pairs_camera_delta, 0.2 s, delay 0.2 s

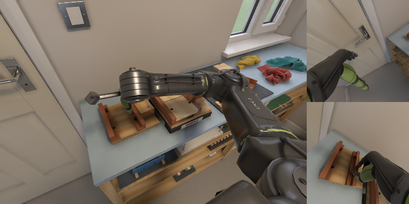R -94 26 531, -2 68 73, -31 -70 64, 0, tips 15 36 124, 16 58 125, 7 44 69, -10 41 61, -22 40 55. L -500 21 264, 0 73 69, 45 61 -65, 96, tips 15 12 123, 21 -106 124, 4 -106 125, -13 -107 122, -28 -104 102. Base. Camera 514, 0 -73 -69

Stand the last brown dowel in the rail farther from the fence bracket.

R: position x=-66 y=+32 z=+2 rotation rx=+0.0 ry=-7.6 rz=-6.8 thumb thumb_x=+0 thumb_y=+3 thumb_z=-1 index index_x=+0 index_y=-2 index_z=-1 middle middle_x=+0 middle_y=+0 middle_z=+1 ring ring_x=+0 ring_y=+0 ring_z=+0 little little_x=+0 little_y=+0 little_z=+0 | L: position x=-1 y=+0 z=+0 thumb thumb_x=+0 thumb_y=-1 thumb_z=+0 | base forward=+0 left=+0 turn_left=+0.0
